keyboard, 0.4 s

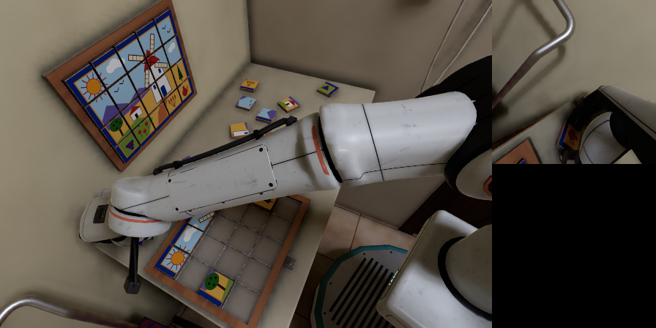R -318 574 240, -2 97 26, -100 -5 9, 47, tips 21 32 176, 34 102 178, 9 99 177, -14 57 90, -30 56 81. Base. Camera 1437, -6 79 60, 100 8 0

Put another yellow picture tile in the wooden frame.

> d16 k2 z4 thumb -2 -15 3 index 1 10 2 middle 0 8 2 ring 0 0 2 little -1 0 1
